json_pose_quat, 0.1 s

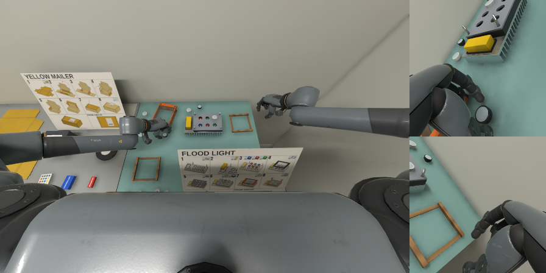R 553 -302 127, 1 -1 -100, 91 41 0, 22, tips 17 20 123, 26 73 125, 6 44 75, -13 40 66. L 484 224 26, 0 0 -100, -77 64 0, 22, tips 17 -19 124, 26 -73 125, 6 -44 75, -13 -40 66. Base. Head 0 62. Camera 115 0 686, 47 0 -88, 0 -100 0
{"right": {"position": [0.553, -0.302, 0.127], "rotation": [0.007, 0.544, 0.839, -0.004], "gripper": 0.022, "thumb": [0.017, 0.020, 0.123], "index": [0.026, 0.073, 0.125], "middle": [0.006, 0.044, 0.075], "ring": [-0.013, 0.040, 0.066]}, "left": {"position": [0.484, 0.224, 0.026], "rotation": [0.000, 0.427, -0.904, -0.002], "gripper": 0.022, "thumb": [0.017, -0.019, 0.124], "index": [0.026, -0.073, 0.125], "middle": [0.006, -0.044, 0.075], "ring": [-0.013, -0.040, 0.066]}, "base": [0.000, 0.000, 0.000], "head": [-0.001, 1.080]}

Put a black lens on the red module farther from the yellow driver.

{"right": {"position": [0.553, -0.303, 0.127], "index": [0.026, 0.074, 0.125], "middle": [0.006, 0.044, 0.074], "ring": [-0.013, 0.041, 0.066]}, "left": {"position": [0.485, 0.225, 0.023], "rotation": [-0.001, 0.427, -0.904, -0.002], "thumb": [0.017, -0.020, 0.124], "index": [0.026, -0.072, 0.125], "middle": [0.006, -0.044, 0.074], "ring": [-0.013, -0.041, 0.066]}, "head": [-0.002, 1.079]}
